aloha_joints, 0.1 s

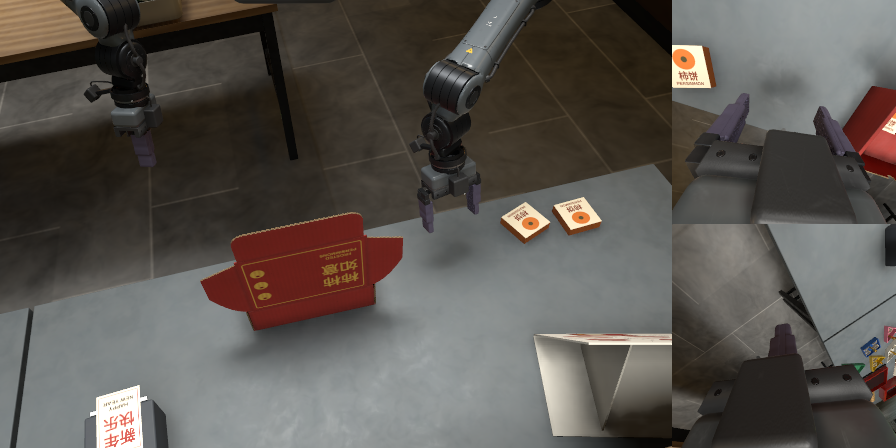R joints 113 40 -112 107 -72 0 66, 537 -210 1091, 28 -1 -96, 96 0 28, 0. L joints 91 57 -104 93 -71 -13 156, 542 397 965, 21 12 -97, 52 -86 1, 94. Torso joints 474. Base. Camera 1287 324 1861, -61 -14 -78, -12 99 -8
[1.583, 0.993, -1.816, 1.619, -1.233, -0.223, 2.729, 1.00, 1.975, 0.693, -1.961, 1.868, -1.253, -0.004, 1.157, 0.00, 0.474, 0.000, 0.000, 0.000]

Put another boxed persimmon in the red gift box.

[1.564, 1.108, -1.812, 1.634, -1.216, -0.227, 2.671, 1.00, 1.975, 0.692, -1.961, 1.868, -1.254, -0.003, 1.157, 0.00, 0.474, 0.000, 0.000, 0.000]
